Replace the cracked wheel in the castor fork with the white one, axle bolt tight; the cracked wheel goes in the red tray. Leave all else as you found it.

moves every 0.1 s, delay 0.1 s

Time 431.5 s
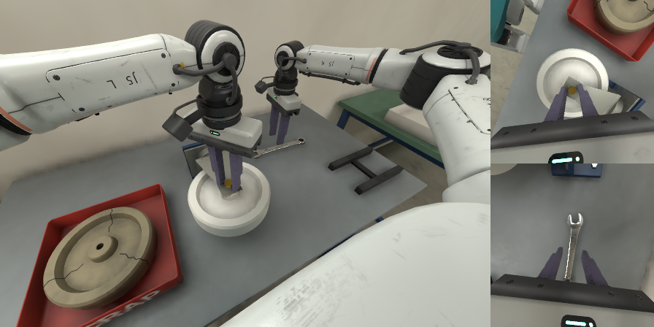C546 R527600377499600500465500594048e580528324 L489582312500600500400500510029e428519268 E471546

L500500500500442500500
L500499500500442500500
L500500500500441500500
L500500500500441500500
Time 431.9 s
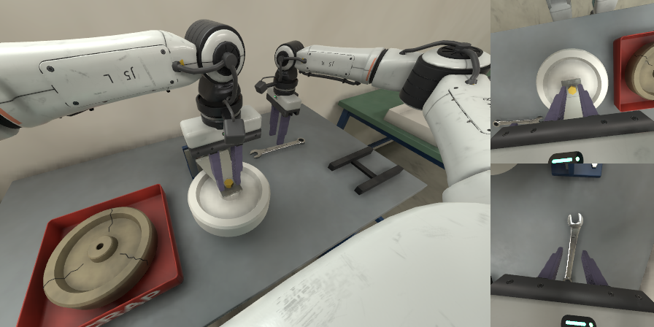C546 R527600377499600500465500594048e580528324 L489582312500600500422500437029e429516267 E471546

L500500500500442500500
L501500500500445500500
L500500500500452500471
L500500500500471500500
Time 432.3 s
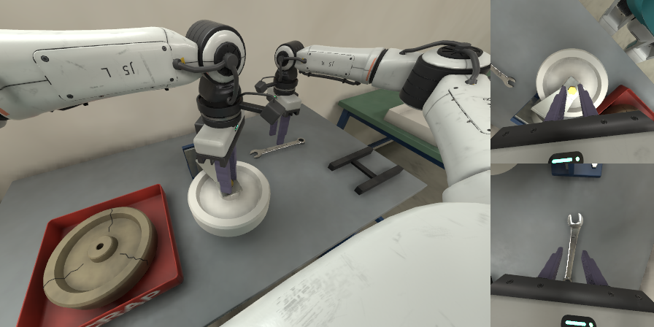C546 R527600377499600500465500594048e580528324 L489582312500600500493500400029e429512266 E471546

hold
hold
hold
hold
